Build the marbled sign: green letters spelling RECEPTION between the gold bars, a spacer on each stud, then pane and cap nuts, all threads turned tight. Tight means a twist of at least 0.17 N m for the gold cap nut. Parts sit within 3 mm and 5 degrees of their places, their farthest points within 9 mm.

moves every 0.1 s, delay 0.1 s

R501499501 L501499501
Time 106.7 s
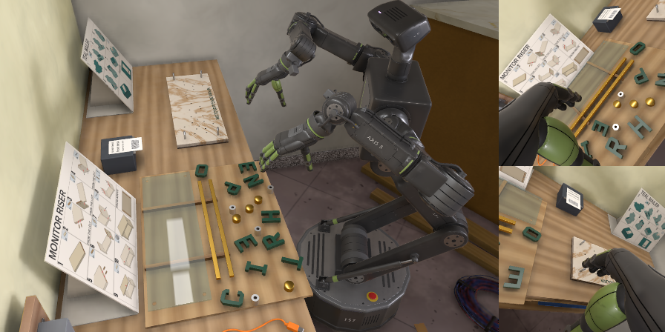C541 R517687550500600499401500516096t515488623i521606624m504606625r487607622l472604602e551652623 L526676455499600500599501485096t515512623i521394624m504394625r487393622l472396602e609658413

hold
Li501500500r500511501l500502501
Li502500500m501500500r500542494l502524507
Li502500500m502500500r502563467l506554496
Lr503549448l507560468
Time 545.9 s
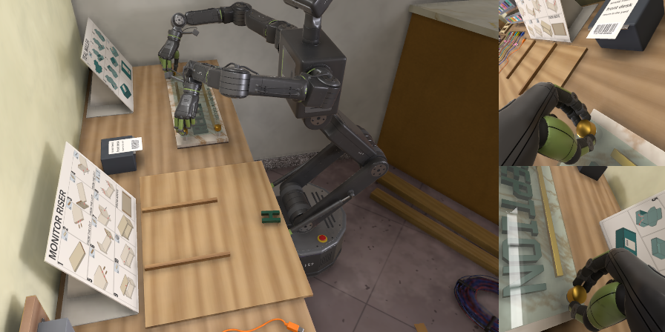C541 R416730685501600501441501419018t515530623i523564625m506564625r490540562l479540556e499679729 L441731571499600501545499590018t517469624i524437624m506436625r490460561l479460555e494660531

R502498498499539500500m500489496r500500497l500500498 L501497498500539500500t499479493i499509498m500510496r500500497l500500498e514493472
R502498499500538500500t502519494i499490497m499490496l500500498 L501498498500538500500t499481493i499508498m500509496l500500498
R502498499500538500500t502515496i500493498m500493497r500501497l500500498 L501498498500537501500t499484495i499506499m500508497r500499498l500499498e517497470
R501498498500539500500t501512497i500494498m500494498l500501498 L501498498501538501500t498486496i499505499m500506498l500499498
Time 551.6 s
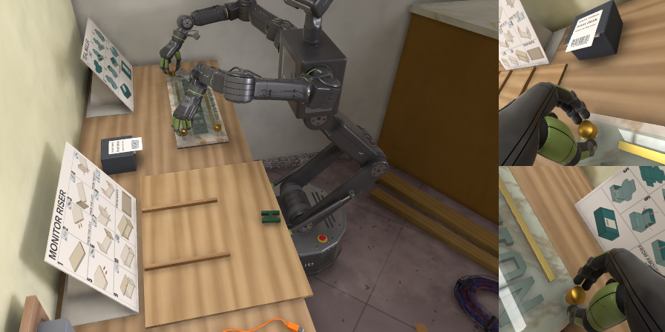C541 R415730685501600500439501421029t515525624i524569625m506569625r490540566l479539560e499677729 L441731571499600501546500589030t515475625i524431625m506431626r490460566l478461559e494661530

R501499499500452500500 L501499499500453500500
R501498499500450500500 L501500499501452500500
R501498498500451500500 L500499499501453500500
R501498498500458500500 L501499499500459500500
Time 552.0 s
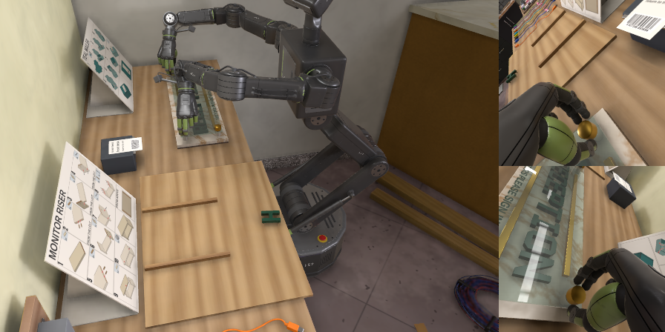C541 R415730685501600500506500400029t515525624i524569625m506569625r490540566l479539560e484679716 L441731571499600502476498597030t515475625i524431625m506431626r490460566l478461559e489668542

R502498499500471500500 L502499499500471500500
R503498500500483500500 L502499499500484500500
L501498500500494501500
R502499500501498500500
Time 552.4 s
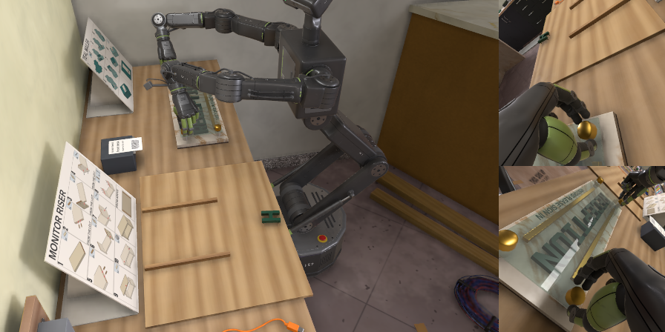C541 R416730685501600499535499406029t515525624i524569625m506569625r490540566l479539560e477680707 L442731571499600501449499586030t515475625i524431625m506431626r490460566l478461559e488671546

R501499499 L501499499500500500500
hold
hold
R502498500500502501500t500504500i500496500m500495500 L501499500500502500500t500494500i500504501m500506500
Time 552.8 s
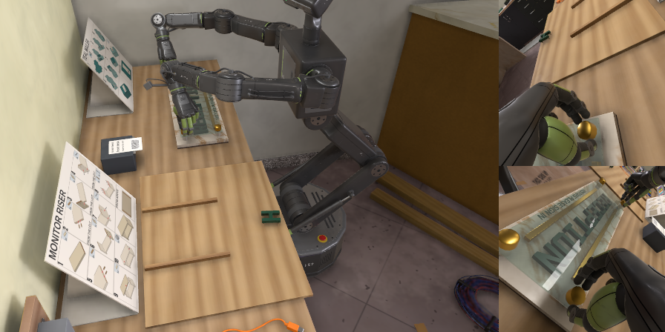C541 R415730685501600500536499407029t515525624i524569625m506569625r490540566l479539560e476680707 L441732570499600501448499586030t515475625i524431625m506431626r490460566l478461559e488671546

R502498500500504501500 L501499500500504500500e500496503
R502499500500509500500i500495500 L502499500500509500500i500505500m500504499e502490500
R502499499500517500500t500499500i499500500m500499500 L501498499500517500500t500497499i500501499
R502499499501530500500t500504499i499499499m500498499r500500499l500500499 L501498499500530501500t500493498i499502499m500503498r500500497l501499498
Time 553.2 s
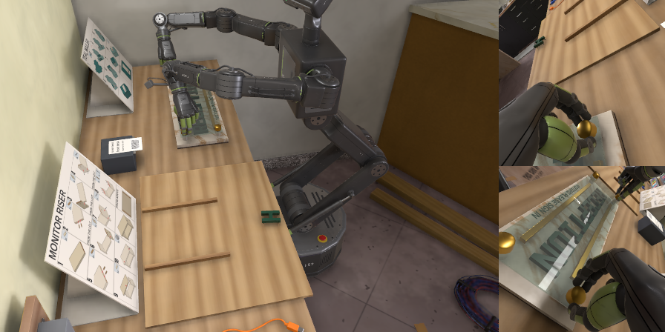C541 R415730685501600500522500402023t515527624i524565625m506565626r490540566l479539560e480680712 L441732571500600501462499592022t516472625i524435626m506435626r490460566l478461559e488668546

R502499500501542500500t501509498i499497499m500496498r500500497l501500497 L502498499500541501500t500491497i499502499m500504498
R503499500500548501500t501511498i500495499m500495498e538493537 L502498498500547500500t500490497i499504499m500505498r500500497l501499497e509482476
R502498499500550501500t501509498r500500497l501501497 L501498498500549500500r500500497
R502498498500546501500t501509498i499494499m500494498r500500497l501500497 L502498498500546500500t500489497i500505499m500506498r500500497l500500498
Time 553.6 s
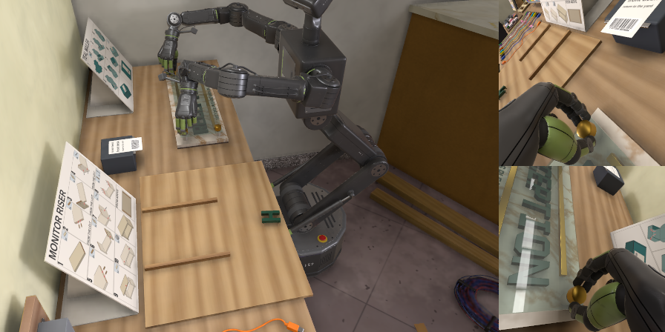C541 R416730685501600501455501411020t514530624i524565625m506564625r490540563l479539557e496678727 L441731571499600501529499596020t516471624i523435625m506436625r490460562l479460556e492661534

R502498498500542501500t502509498m500493498r500500497l500500498 L501498498500541501500r500500497l500500498e513490472
R502498498499540500500r500500497l500500498 L501498498500539501500t499489497r500500497l500500498
R502498499499538500500r500500497l500500498 L501498498500538500500l500499498
R502498498500538500500 L501498498500537500500r500499497l500499498e516497472
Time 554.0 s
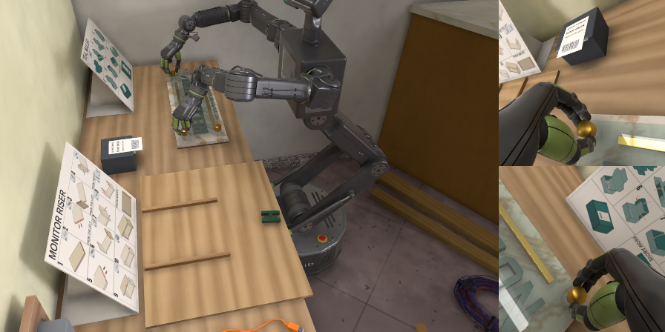C541 R416730685501600499412501452019t514530624i523564625m506564625r490540559l479539554e504677732 L441731571499600501579500561019t516471624i524436625m506437625r490460559l479460553e498658521

R502498498501539500500r500501498l500501498 L501498498501538500500
R501498498501540500500 L501498498501540500500
R501498498501541500500 L501498498501540501500m500505498r499499499l500499499e519504473
R501498498501542500500t503509498r499501499l500501499 L501498499501540501500
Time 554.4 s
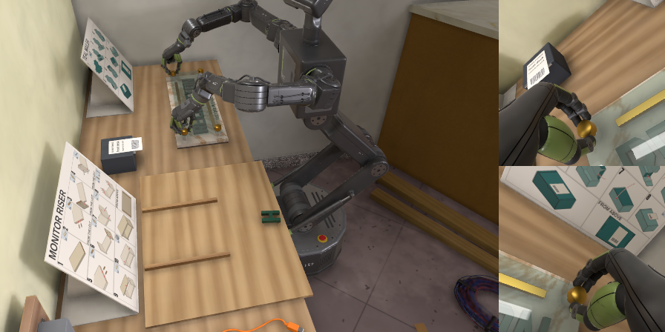C541 R416730685501600499401501511019t514530624i523564625m506564625r491541557l479540552e501676731 L441731571499600501600501506019t516470624i524435625m506436625r490459557l478459552e506659509

R501498498501541500500 L501498499500540500500
R501498498502538500500 L501499498500538500500r500498499
R501498499502534500500t503508498m500494498r500502499l500501500 L500499498501534500500
R501498499501532500500 L500498499501531500500
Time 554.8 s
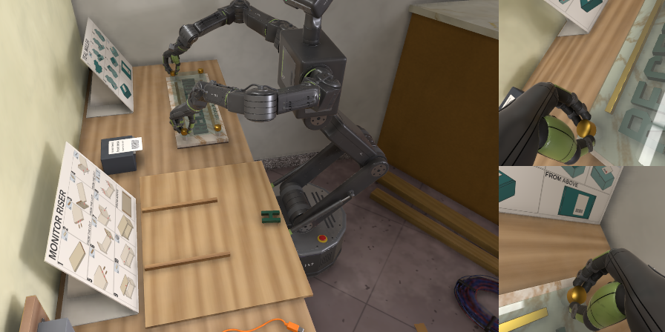C541 R416730685500600500422500562019t515530624i523564625m506564625r490542556l478541551e491675723 L441731570499600500587501451019t515470624i524435625m506436625r490457556l478458551e512662502

R501498498501532499500e477493476 L500498499501531500500
R501498498501533499500 L500498499501533500500e497529496
R501498498501534500500 L500498499501535500500
R500498498501537500500 L500498499500537501500
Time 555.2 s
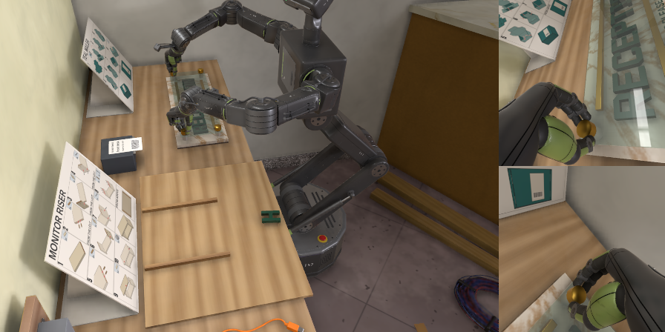C541 R416730685500600499461501592019t516530624i523565625m506564626r490543556l478542551e482673714 L441731570500600501554501416019t515470624i524435625m506436625r490457556l478458551e510673500

R500498499501542499500e477500467 L501498500500542501500
R501499499501546499500e478492463 L500498500500546501500
R501499499501549499500e479487459 L500498500500549501500
R501498499501551499500e481490457 L500498500499551501500
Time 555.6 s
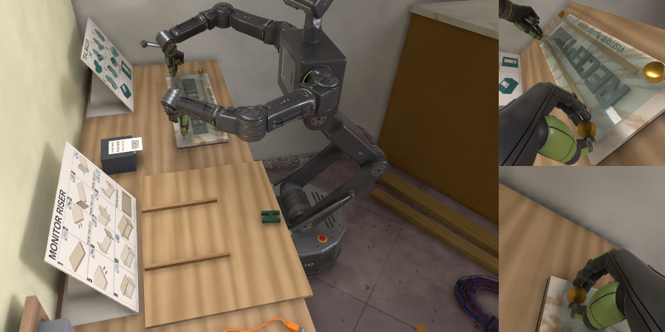C541 R416730684500600500527500596019t516530624i523564625m506563625r490543556l478542551e473670699 L441732570499600501490501400019t515470624i524435625m507436625r490457556l478458551e501680510

R501498500501549500500e483500461 L500498500499550501500
R501498500501544500500e487506465 L501497500499544501500
R501498500500532500500e491505473 L501497500499532501500
R501498499500518500500 L501497500499519501500
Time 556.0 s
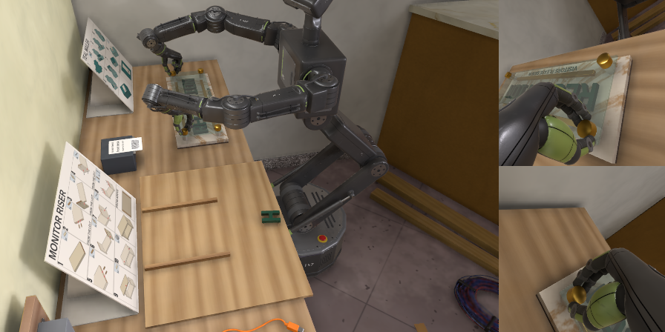C541 R415730684501600500579500561019t515530624i523564625m506563625r490543556l478542551e468671686 L441732570499600502433501425019t516470624i524435625m507436625r490457556l478458551e492681528

R502498499500508500500e497500488 L501497500499509501500
hold
Rt501505499i500496499m499497499
hold
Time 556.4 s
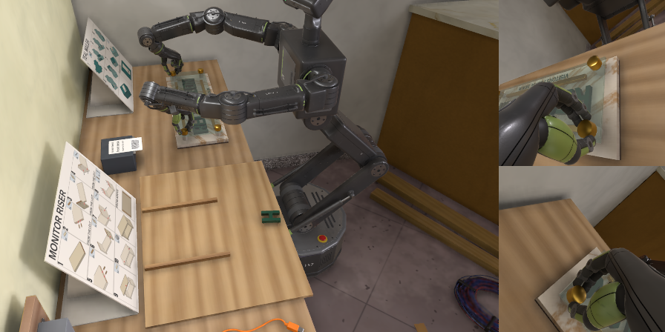C541 R415730684501600500583500555019t516529624i523564625m506563626r490543556l478542551e467670684 L441732570499600502428501431019t516470624i524435625m507436625r490457556l478458551e491681531

Rt500504499i500497499m500498499 Lt499493498i499503499m500503499
R502498500500498500500t500501500i499499500m501499500 L501497499499498500500t500498500i500501500m500501500
R502498500500495500500t500499500i499501500m501501500 L502498499500495500500t500502500i500499500m500499500
R501498500500489500500t500497500i499504500m500503500 L502498499500489500500t500503500i500497500m500497500
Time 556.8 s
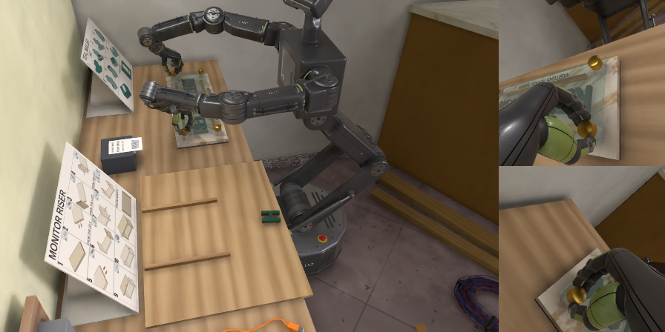C541 R415730684501600499581500558022t516528624i523565626m507564626r490543556l478542551e467670684 L441732570499600501430500428022t516472624i524434626m507435626r490457556l478458551e491681530

R501498499500481500500t500496500i500504500m500504500 L502499499500481500500t500503500i500496500m500496500
R502498499500468501500 L502499498500468500500m500497500
R502499499500457501500t500499500m500503500r500500501l500500501 L502500498500457500500t500502500i500499500r500501502l500501501e523499456
R502498499500451500500r500499504l501498502 L502499499501451500500t499501500r500502506l501502505
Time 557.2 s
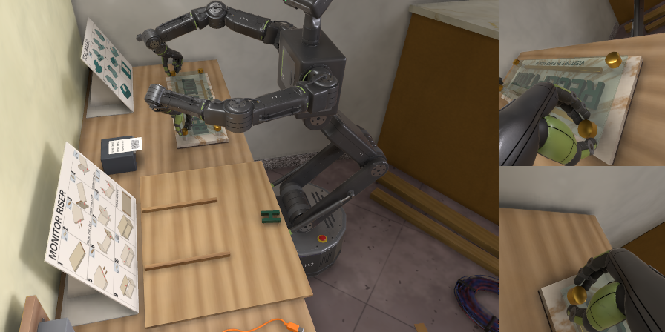C541 R415730684500600500547500588029t515525624i523569626m507568626r490543556l478542551e471664692 L441732570499600500469500405029t516474624i524431626m507431626r490457556l478458551e498681516

R502498499500450500500r500499503l500499503e516485528 L503499499501449500500t499501500r500501504l500501503
R502499499499451500500r500497504l501498505e518494533 L502500499501450500500r500502506l501502504
R502500499499453500500t500499500r500497504e520506538 L502500500501452500500r500501505l501502503e522475478
R501499500499459500500r500498504l500500503 L502499501501459500500
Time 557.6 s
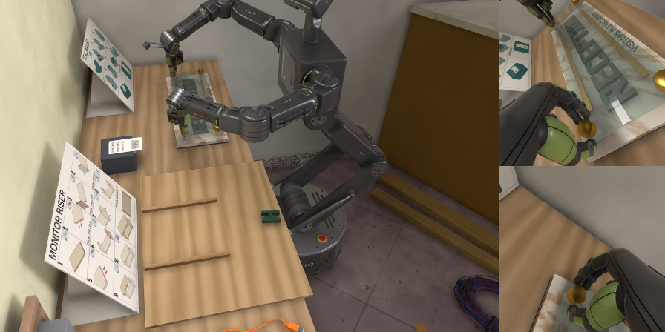C541 R416730684501600500475500597029t515525624i523569626m506570626r490540561l479540556e479661707 L441731570499600500541501409029t515475624i524431626m507431626r490460564l479461557e509674502

R501498500500465501500l500500502 L501499500501464500500r500500502l500500502
R501498500500468501500r500500502l500500502 L501500499501467500500e505471502
R501499500500469500500 L501499499500468499500r500500501e501477505
R501499500499470500500r500501501e519514524 L502499500500468499500l500499501e498490505
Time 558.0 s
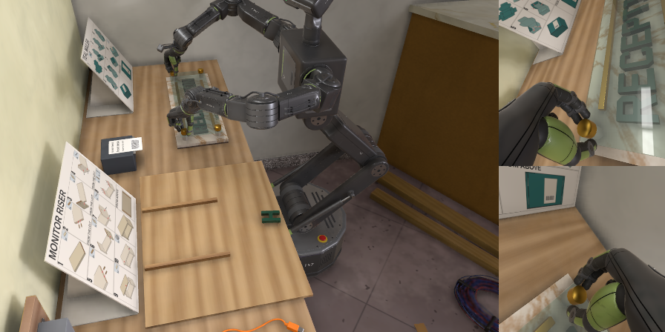C541 R415730685500600500431500572030t515524624i523569626m506570626r490539564l478540559e488663718 L441731570499600501580501440029t515475624i524431626m507431626r490460566l479461559e512663501

R501499500499469500500r500501501 L501500500500468500500
R501499501500466500500r500501501l501499501 L500499500500465500500
R501498500500460501500 L500498500500459500500
R502499500499458501500 L500498500500457501500
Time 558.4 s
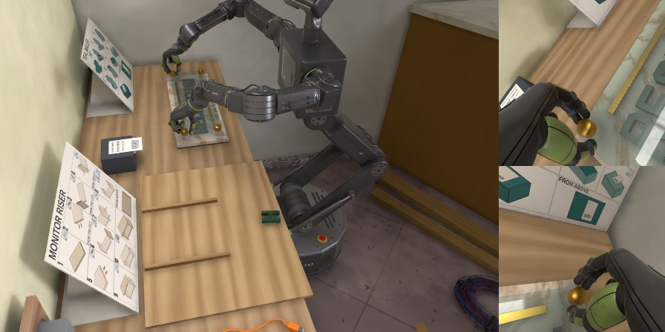C541 R415730685501600500404500527030t515524624i523569626m506570626r490540566l479539560e498669728 L441731570500600501599500490029t515475624i524431626m507431626r490460566l478461560e508661505

R502499500499460500500 L501498500500459501500e481495526
R501498500500461500500 L501499500500461500500
R500498500500462501500 L500500499500461499500
R501499500500463501500 L501500499500462499500e482498530
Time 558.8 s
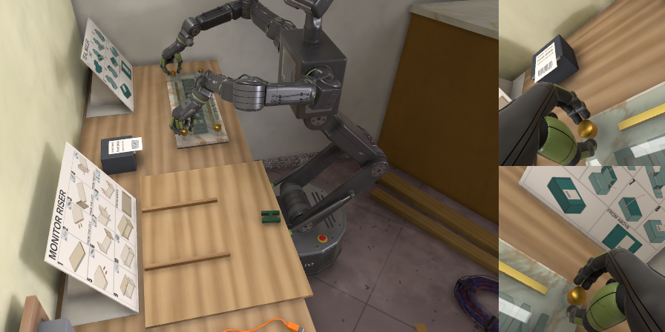C541 R415730685501600500405501468030t515524624i523569626m506570626r490540566l479539560e503673732 L441731570499600501588500548029t515475624i524431626m507431626r490460566l478461560e500660517

R501498500500463500500 L501499499500463500500
R501498500500462500500e489508494 L501498499500462500500
R501498499500460501500e484515491 L501500500500461500500
R502499499500458500500 L501500500500459500500
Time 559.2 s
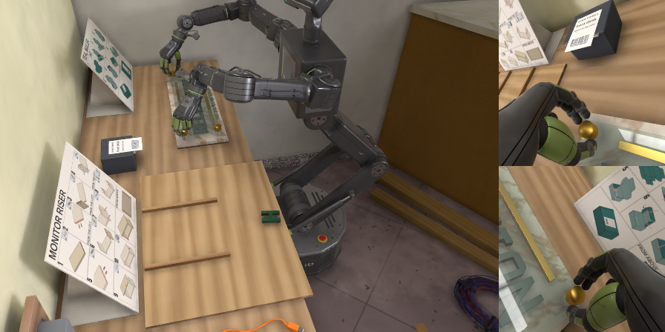C541 R415730685501600500438500422030t515524624i523569626m506570626r490540566l479539560e499677730 L441731570499600501547500588029t515475624i524431626m507431626r490460566l478461560e494661530

R501499499500453500500 L501499500500454500500
R500498498500450500500 L501499500501451500500
R501499498500451500500 L501499499501452500500
R501499499500457500500 L501499498500458500500
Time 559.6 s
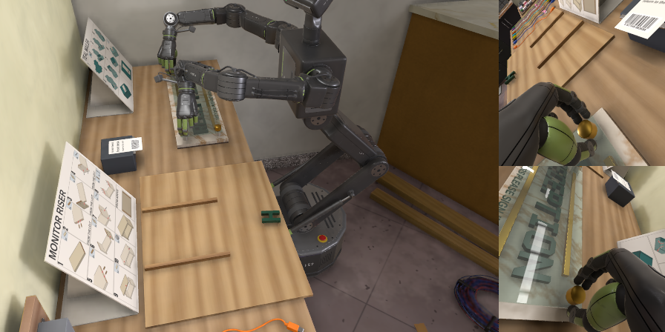C541 R415730685501600500504500400030t515524624i523569626m506570626r490540566l479539560e484680717 L441732571499600502477498597029t515475624i524431626m507431626r490460566l478461560e489669542

R502498499500469500500 L501499499500470500500
R502498499500482500500 L501499500500483500500
R502498500501492501500 L502498500500493501500
hold
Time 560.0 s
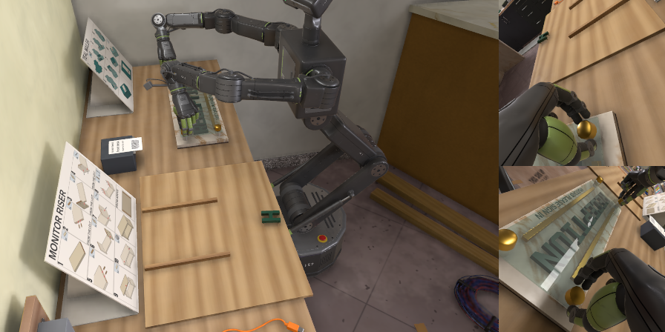C541 R415730684500600499536499407030t515524624i523569626m506570626r490540566l479539560e477680707 L442732571499600501449499586029t515475624i524431626m507431626r490460566l478461560e488672546

R502498500501500500500 L501499499500500500500
hold
hold
R502499499500501500500t500505500i500494499m500494499 L501499499500501500500t500495500i500506500m500505500
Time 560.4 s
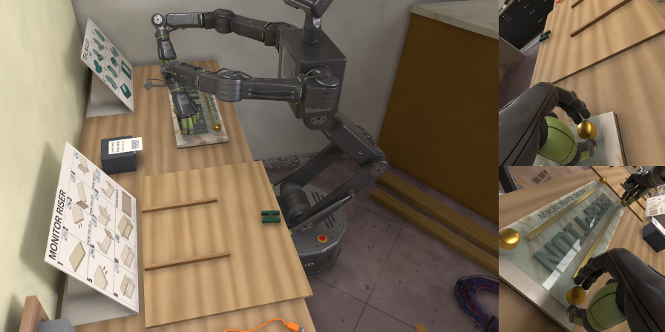C541 R415730685501600500536500407030t515524624i523569626m506570626r490540566l479539560e477680707 L441732571499600501448499586029t515475624i524431626m507431626r490460566l478461560e488672547

R502499499500503500500 L501499499500503500500e501495502
R502499500500509500500i500495500 L501499500500509500500t500498500i500502500m500502500e502490501
R502499500500516500500i501500500m500499500 L501498500500516500500t500496499i499501499m500502499r500500499
R502499500501529501500t500506498i500498499m500498499r500500498l500501498 L501498499500528501500t500492498i499503499m499504498r500500497l501500498
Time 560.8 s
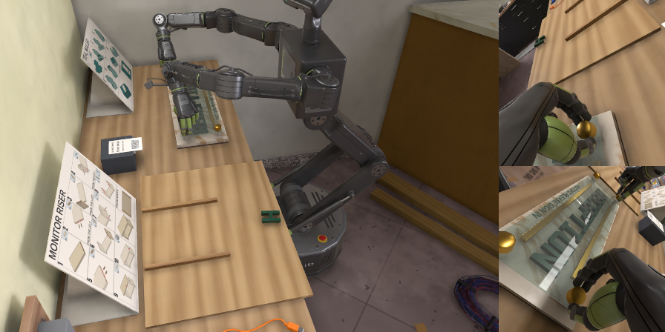C541 R415730685501600500523499403022t515528625i524565625m507565625r490540566l479539560e480680711 L441732571499600501461499592022t515472624i524435625m507435626r490460566l478461560e488668546

R502499500501540501500t501510497i499496498m500496498r500500497l500500497 L501499499500540501500t500489497i499505498m499505497
R503498500500546500500t502508498i499497499r500500497l501500497e536493536 L502498499500546500500r500500497l501500497e509482476
R502498499500548500500i499496499m499495498r500500497l501500497 L502498499500548500500t500490497i500505499m500506498r500500497
R502498499500547501500t504508498r500500497 L502498498500545500500t499490497r500500497l501500498
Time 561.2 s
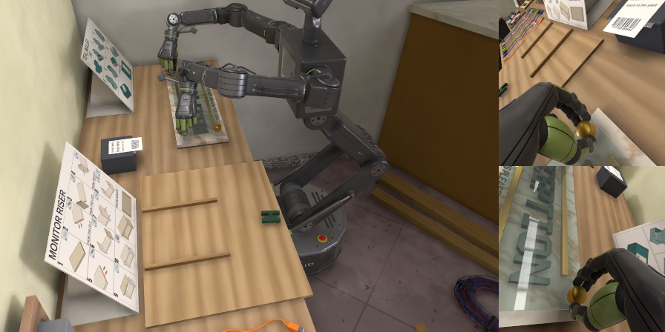C541 R416731685501600501459501409020t513530624i524565625m506565625r490540562l479539556e495678726 L441732571499600501526499597019t517470624i523436625m506436624r490460562l479461556e492662535

R502498499500544501500t504509498i499494499m500493498r500500497l500500498 L501498498500542500500t497490498m500505499r500500497l500500498e513489472
R501498499499541501500t505509498r500500497l500500498 L501498498500541501500r500500497l500500498
R501498499499539501500l500500498 L501498499500539501500t494490497m501503499l500500498
R501498499500539500500 L501499499500538500500t492490497m501502499r500499497l500499498e516498471
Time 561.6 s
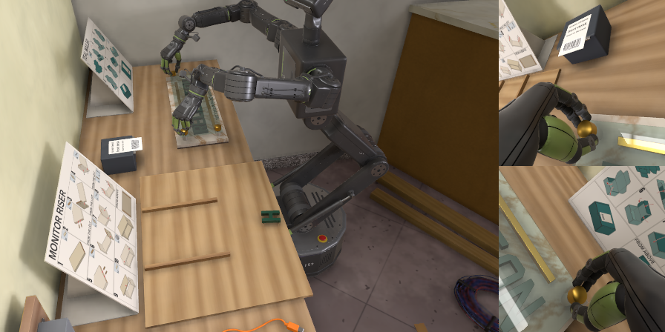C541 R416731685500600500413500450019t512530624i524563625m507565625r491540559l479539553e504677732 L441731571499600501577500564019t520470624i524436625m505438625r490460559l479460554e498659522

R501498499500540499500t508509498i499496499r500501498l500501498 L501499499500539500500t491492497l500499498
R500498500500540500500 L500498499500540500500i499505499
R500498501501542500500 L500498500501541500500t493493498m501500500r499499499l500499499e520503471
R500499502501546500500t503509498m498491497r499501499l500501499 L501498501501545501500l500499499
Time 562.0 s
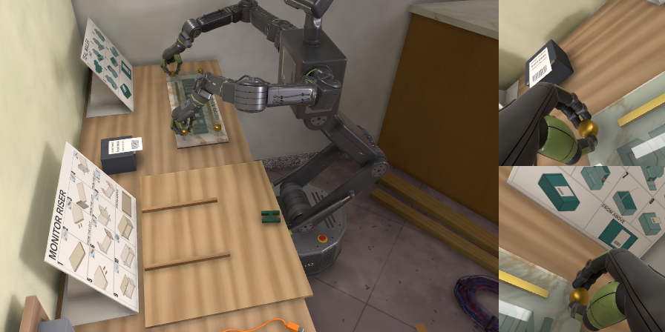C541 R416730684501600500400501507018t517531624i524561625m508567626r491541557l479540552e501676730 L441731570500600501600500509019t515471624i524435626m506439624r490459557l478459552e506659509

R500499503501545500500t501507498i499499499m498490496 L501498502501544501500t496492498i499506498r500498499
R502499503501539500500t501508498i499498500m499488496r499502499l500501499 L501499501500538500500e511503487
R502499504501534499500 L502499502500533500500t499494498i500505498
R502499503500532499500m499489496 L502498501500532501500i500507498
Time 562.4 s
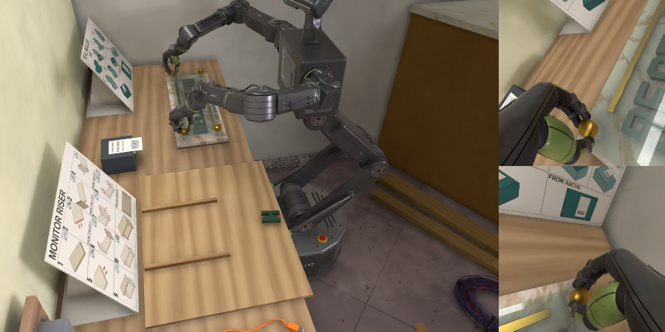C541 R415730684500600500421500561018t516531624i523561625m507566626r490542556l478542551e491675723 L441731569500600501588501453018t513470624i524434625m506439624r490457556l478458551e511661502

R503499503500533499500m499491497r500501500e479496478 L502498502500532501500t500493498i499508498e500524493
R504499503501533499500t503508498i500500499m499492497 L503498503500532500500t500492498i499509498r499500500e497537494
R503499501501530499500t501505499 L503498502500530500500t500492498e496539497
R502499500501524499500t501504499m499494497e485497481 L503498501501525500500m500501500
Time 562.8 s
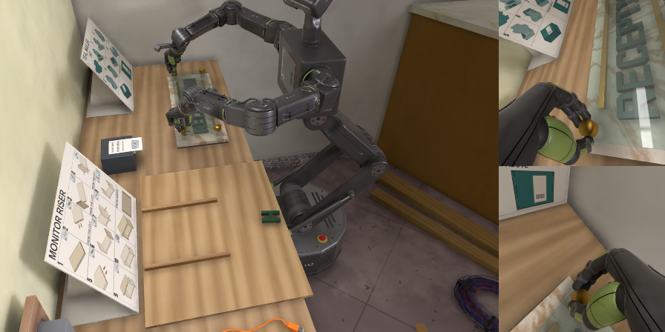C541 R415730685500600500457500590016t517532624i523560624m507566626r490543556l478542551e483674715 L440731570499600501559501419018t514470624i524435626m506438625r490457556l478458551e511674500

R504499500500516499500t500505499m499491496 L504498501501517500500e494517504
Rt500506499i500498500m499490496 L504498501500509500500i499508498
Rt500507498m499490496 Lt498492498i499507498
Rt500508498m499489496
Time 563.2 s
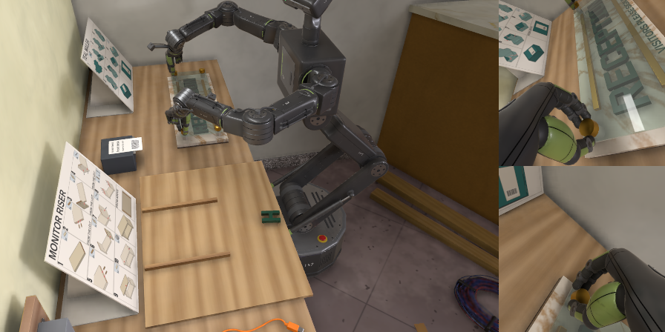C541 R415730685500600500470500596016t517532624i523560624m507566626r490543556l478542551e481673712 L440731570498600502546502411019t515470624i523434626m506438625r490457556l478458551e510678500

Rt500507498m499491497 Lt498493498i500507498m500500499
Rt500504499i500499500m499495498 Lt499496499i500504499m500500499
Rt500501500i500500499m500499500 Lt500499500i500501500m500501500
Rt500498500i500502500m500502500 Lt500502500i500499500m500499500
Rt500496500i500504500m500503500 Lt500504500i500497500m500497500
Rt499492500i500508501m500506499r500499501l500499501 Lt500507500i500494500m500491500r500501501l500501501
Rt498492500i500510501r500499502l501497503 Lm500491500r500501502l501502503
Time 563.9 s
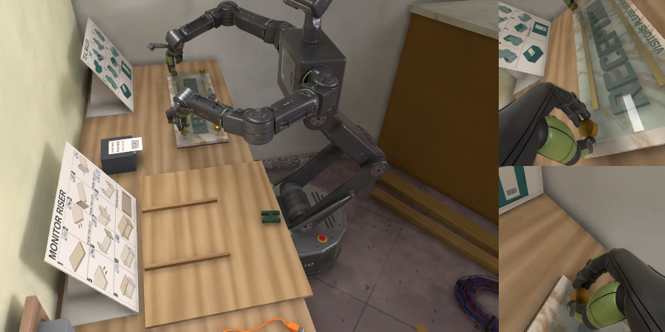C541 R416730685500600500470500595022t518529624i524563624m507569626r490543556l478542551e481673712 L441731570498600502545502411025t515473624i523431626m506435625r490457556l478459551e510678500

Rm499502500r500498506l500499504 Li500498499m500493500r500502506l501502505
Ri500503500r500499504l500499503 Lm500498500r500501504
Rr500499507l501500505 Lm500501500
R501499499t499500500 Lr500501503l500500502
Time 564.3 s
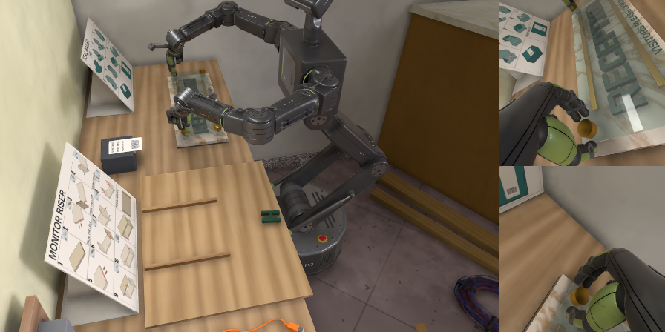C541 R416730685501600500470500595035t516522624i524571625m506573626r490541561l478539555e480673711 L441731570499600501545502411035t515478624i523428625m506427625r490459561l479461556e510678500

Rr500499503l501500504
Rr500500501l500500502 Lr500501503l500500502
R501498499 L501498499r500500502l501500502
R501496499 L501496499
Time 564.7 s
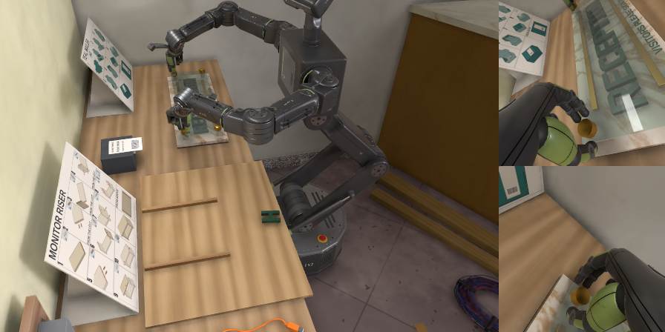C541 R416730684501600500470500595035t515522624i524571625m506572626r490540566l479539559e480673711 L441731570499600501545502411035t515478624i523428625m506428625r490460564l478461558e510678500

R501493500 L501494499r500499501
R501489500 L501490500
R501487500 L501487500r500500501
R501486500 L501486500
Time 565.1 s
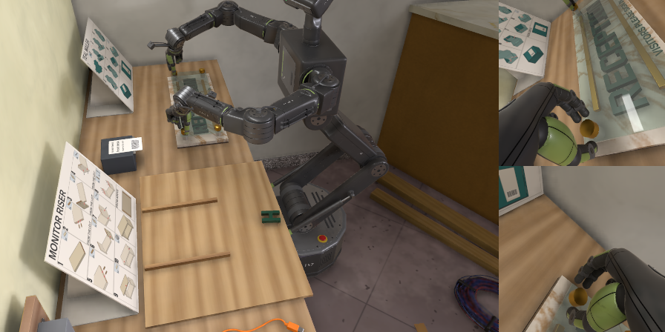C541 R415727684500600500470500595035t515522624i524571625m506572626r490540566l479539559e481672712 L441728570499600501545502411035t515478624i523428625m506428625r490460566l479461559e510676500

R501488500 L501488500
R501491499 L501491500
R501494499 L501494499
R501496499
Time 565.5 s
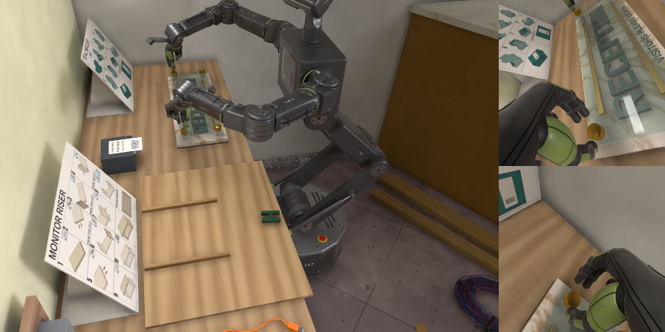C541 R416723684501600500470500595035t515522624i524571625m506572626r490540566l479539559e481671711 L441724570499600501545502411035t515478624i523428625m506428625r490460566l479461559e510675501

hold
hold
R501499500500483500500 L501500500500484500500e505487497
R501499500500466500500 L501500499500468500500
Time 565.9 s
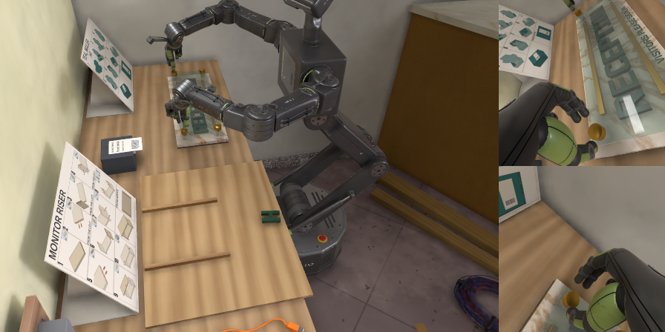C541 R415723684501600500467500594035t515522624i524571625m506572626r490540566l479539559e482671713 L441724570499600501548502412035t515478624i523428625m506428625r490460566l479461559e511673500

R502498500500461501500 L503498500500463500500
R502498500499462501500 L502498500500464500500e503473504
R501499500499462500500 L501500500501464499500e498472510
R501499499500459500500 L500500499501462499500
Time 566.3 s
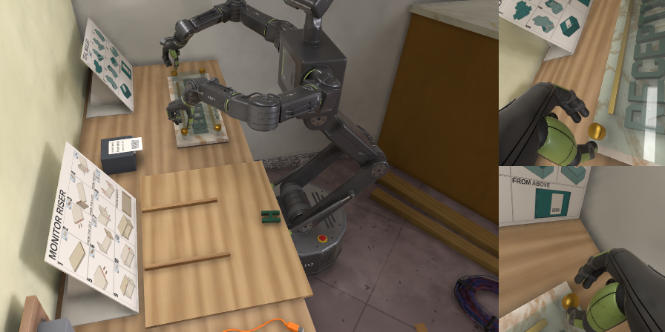C541 R416723685501600500421501561035t515522624i524571625m506572626r490540566l479539559e493673724 L441724570499600500586501449035t515478624i523428625m506428625r490460566l479461559e513661501

R501498499500457500500 L500499499500460500500
R501499500499456500500 L500499499500458501500
R501499500499456501500 L501498499500458500500e482490526
R501499500499457501500 L500498499500459500500
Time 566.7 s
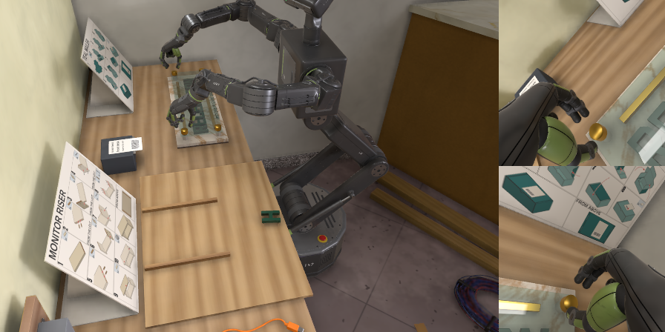C541 R415723684501600500400501500035t515522624i524571625m506572626r490540566l479539559e502676731 L441724570499600501600501507035t515478624i523428625m506428625r490460566l479461559e507656510

R501498500499458500500e504500502 L500499499500461500500
R501498500500459500500 L501499499500462500500
R500498499500459501500 L501499499500462500500e483497531
R501499499500460501500 L501499499500464500500
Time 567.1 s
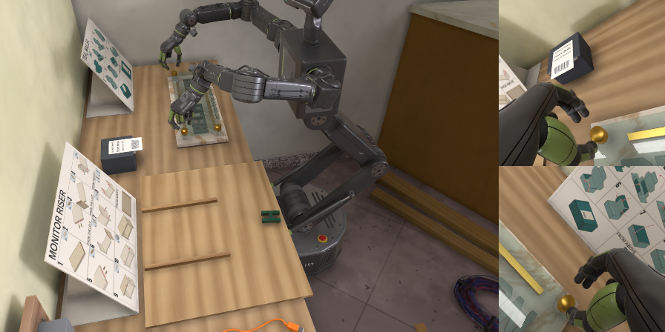C541 R415723685501600500419501441035t515522624i524571625m506572626r490540566l479539559e502676731 L441724570499600501579500561035t515478624i523428625m506428625r490460566l479461559e499654522

R501498499500473501500e487506492 L501499499500476500500
R502498499500489500500 L502499500500490500500
hold
hold
